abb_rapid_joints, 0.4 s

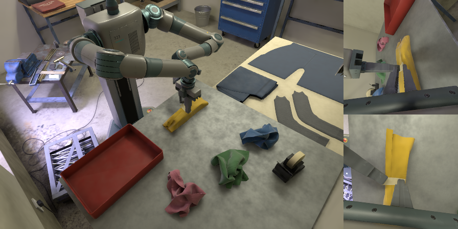R joints 108 12 -117 95 -73 66 -13, 592 -1 56, 0 0 -100, 100 -3 0, 0. L joints 56 42 -78 142 -165 64 -9, 534 20 72, 65 -59 -48, -58 1 -81, 14. Torso joints 659. Base. Camera 1131 -593 887, -51 45 -73, 70 71 -5
T_ROB_R: MoveAbsJ [108.4,11.6,-117.3,95.2,-73.1,65.7,-12.7], vmax, fine, tool0;
T_ROB_R: g_MoveTo 0.0;
T_ROB_L: MoveAbsJ [56.3,42.5,-77.9,141.6,-164.8,64.1,-8.6], vmax, fine, tool0;
T_ROB_L: g_MoveTo 14.1;
Set_torso [658.9];
Set_base [0.0,0.0,0.0];

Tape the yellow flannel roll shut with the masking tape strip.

T_ROB_R: MoveAbsJ [108.1,11.5,-117.5,95.2,-73.1,65.6,-12.8], vmax, fine, tool0;
T_ROB_L: MoveAbsJ [57.6,48.0,-76.7,142.1,-160.9,59.7,-10.0], vmax, fine, tool0;
Set_base [-0.2,0.0,0.0];
